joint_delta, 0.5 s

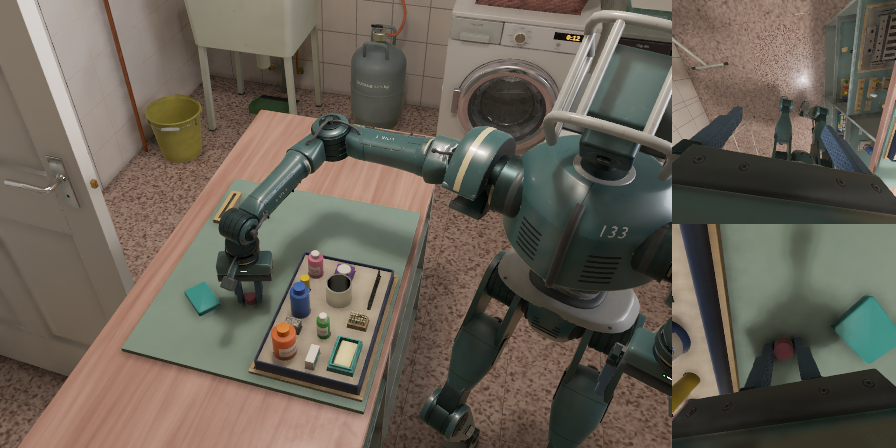R joints 61 83 -69 86 -92 81 -35, 398 -540 26, 0 1 -100, 61 -79 0, 30. L joints 126 52 -96 115 -61 101 -116, 362 206 278, 0 0 -100, 0 -100 0, 110. Torso joints 387. Base. Camera 960 125 1024, -59 -44 -68, -60 80 -1

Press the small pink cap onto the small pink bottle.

R514519515527506528507489 L500501500501500500500500 B500500500
